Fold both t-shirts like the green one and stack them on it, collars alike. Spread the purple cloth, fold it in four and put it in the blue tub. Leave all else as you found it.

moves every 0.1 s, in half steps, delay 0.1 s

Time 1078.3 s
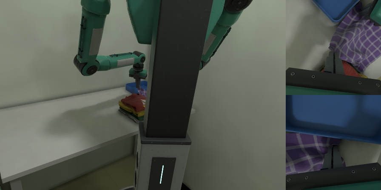C523 R536649602488599508555500583002e583554523 L501621570506598520596500471002e437564489

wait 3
R505490493 L502490500
R507474495500502502500 L504482501
R510454497502502504500 L508470503502500500500
R514440496502502504500 L510462503
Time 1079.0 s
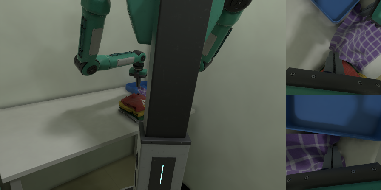C523 R537644602487599509556500583002e589556521 L502617571506598520596500471002e437564490

R516432496502504504500 L508456503504500500500
R514430496503506506500 L508454503
R513428494505506505500 L504454503504502500500
R513428492505506505500 L504452503504502498500
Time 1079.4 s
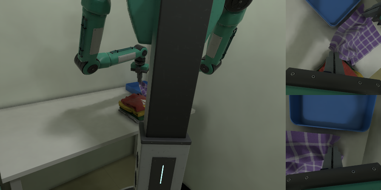C523 R540629601484598512559500581002e600558517 L504608572507597523596500471002e437563492

R513428490503506506500 L502450500506500497500
R513428488503508506500 L502450500506500499500e489490511
R512428486505508505500 L500450500506502499500
R513428488505508505500 L500452500506504497500
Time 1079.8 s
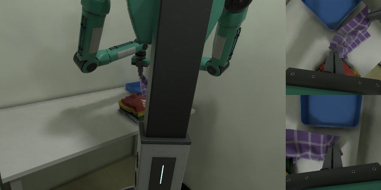C523 R543616599481597515563500578002e607558514 L504599572508596526596500471002e435562493

R512428486505510505500 L498450500508504497500
R512428484505510505500 L498448502510504497500
R512428486507510505500 L498446502510504497500
R512430484507510507500 L498446502510504497500
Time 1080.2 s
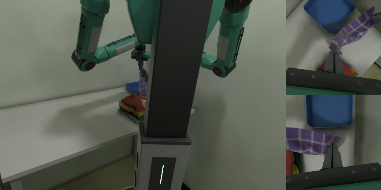C523 R546600596478595521568500573002e614558511 L504588573511594532595500468002e433560494

R512430484507510507500 L496444500510504497500
R508430483507510507500 L494444501510504499500
R504430481509510505500 L490442501510504499500
R499430478513512504500 L484438502510504499500
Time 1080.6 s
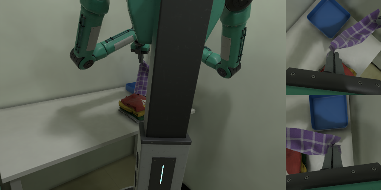C523 R548585593475593528574500567002e619558508 L503576574513592538594501465002e430559496

R497430476515512504500 L480436500512504501500
R495430474515512504500 L478436499514502500500
R493434473515514504500 L476438499512502501500
R493442475512514502500 L476444501512502502500
